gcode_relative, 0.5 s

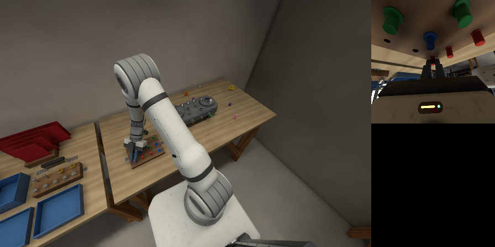R 407 234 39, -49 42 -76, -66 -75 0, 11. Base. Head -26 49. Camera -6 116 725, 59 -28 -76, -44 -90 0

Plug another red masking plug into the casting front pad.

G91 G1 X-0.3 Y-1.7 Z16.5 A0.0 B0.0 C0.0 S0.3
